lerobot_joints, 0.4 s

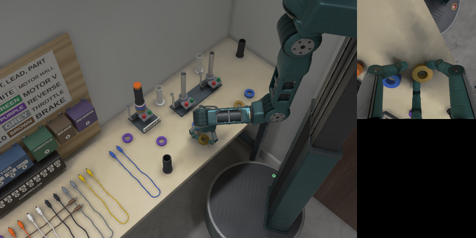R joints -15 -7 92 -37 -101 -69, 312 -6 14, 0 0 -100, 14 99 0, 49, tips 0 -30 150, 29 17 151, -29 17 151. Torso joints 811. Base. Camera 210 829 1338, 15 -55 -82, -97 -24 -1
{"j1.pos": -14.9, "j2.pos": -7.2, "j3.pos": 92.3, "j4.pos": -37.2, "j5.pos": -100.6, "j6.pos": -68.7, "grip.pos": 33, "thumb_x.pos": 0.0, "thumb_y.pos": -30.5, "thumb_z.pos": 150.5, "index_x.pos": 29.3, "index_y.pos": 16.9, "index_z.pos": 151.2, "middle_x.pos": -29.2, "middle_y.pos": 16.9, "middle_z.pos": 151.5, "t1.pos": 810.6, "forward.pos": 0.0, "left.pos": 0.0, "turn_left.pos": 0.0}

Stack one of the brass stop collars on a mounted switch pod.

{"j1.pos": -14.9, "j2.pos": -7.3, "j3.pos": 92.8, "j4.pos": -37.3, "j5.pos": -100.9, "j6.pos": -68.9, "grip.pos": 21, "thumb_x.pos": 0.0, "thumb_y.pos": -27.1, "thumb_z.pos": 149.2, "index_x.pos": 19.1, "index_y.pos": 11.1, "index_z.pos": 148.0, "middle_x.pos": -17.8, "middle_y.pos": 9.8, "middle_z.pos": 148.1, "t1.pos": 810.6, "forward.pos": -0.2, "left.pos": 0.0, "turn_left.pos": 0.0}
